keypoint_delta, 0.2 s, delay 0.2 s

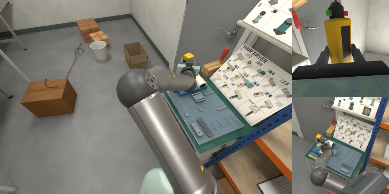R 239 473 647, 22 12 97, -98 0 22, 55. Camera 1546, 0 78 62, 100 0 0

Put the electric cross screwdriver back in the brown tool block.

R551484537493500500514500498
